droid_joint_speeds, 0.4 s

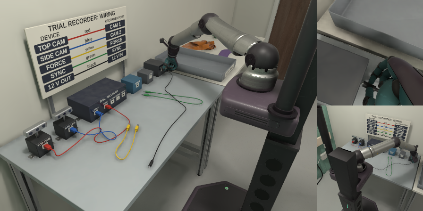R joints 35 83 5 37 -13 42 76, 679 -385 833, 33 38 -86, -6 -90 -42, 1, tips 17 34 107, 19 56 108, 7 46 62, -10 43 56, -22 42 51. Torso joints 773. Base. Camera -41 916 1502, 42 -73 -54, -85 -52 3

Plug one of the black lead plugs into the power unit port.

[-0.03, 0.08, 0.00, -0.18, 0.01, 0.09, 0.00, 1.00, 0.000, 0.000, 0.000, 0.000, 0.000, 0.000, 0.000, 0.000, 0.000, 0.000, 0.000, 0.000, 0.000, 0.000, 0.000, 0.000, 0.000, 0.000, 0.000]
